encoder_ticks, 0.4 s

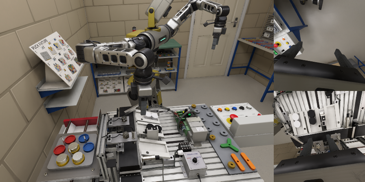R joints 65 109 -59 109 -82 96 -37, 259 -521 1089, -4 -3 -100, 63 -78 0, 47. L joints -32 133 43 109 -56 81 -136, 396 244 1162, 0 0 -100, 0 100 0, 110. Torso joints 477. Base. Camera 520 -954 1485, -47 71 -53, 85 53 -4
2788,3294,1373,3294,1120,3140,1632,47,1679,3566,2542,3285,1416,2970,495,110,477,0,0,2048

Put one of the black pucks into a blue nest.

2719,3113,1385,3342,1020,3166,1860,47,1678,3566,2542,3284,1416,2970,495,110,477,0,0,2048
